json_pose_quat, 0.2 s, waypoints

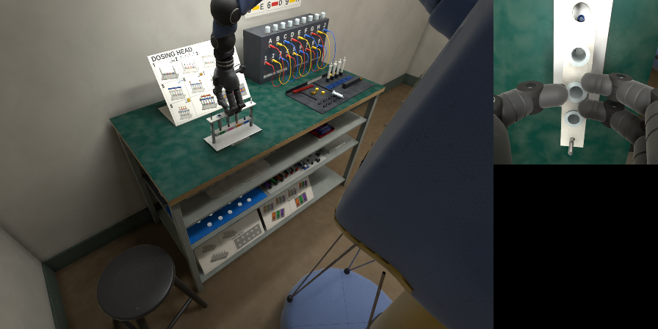R 722 19 937, 5 -5 -100, -100 8 -5, 11, tips 0 -20 159, 15 14 160, -15 14 160. Base. Camera 25 554 1474, 54 -49 -68, -67 -74 -1
{"arm": {"position": [0.722, 0.019, 0.937], "rotation": [0.002, -0.679, 0.734, -0.034], "gripper": 0.011, "thumb": [0.000, -0.020, 0.159], "index": [0.015, 0.014, 0.160], "middle": [-0.015, 0.014, 0.160]}, "base": [0.000, 0.000, 0.000]}

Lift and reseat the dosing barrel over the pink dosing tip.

{"arm": {"position": [0.722, 0.019, 0.935], "gripper": 0.000, "thumb": [0.000, -0.015, 0.156], "index": [0.015, 0.012, 0.159], "middle": [-0.015, 0.012, 0.159]}}
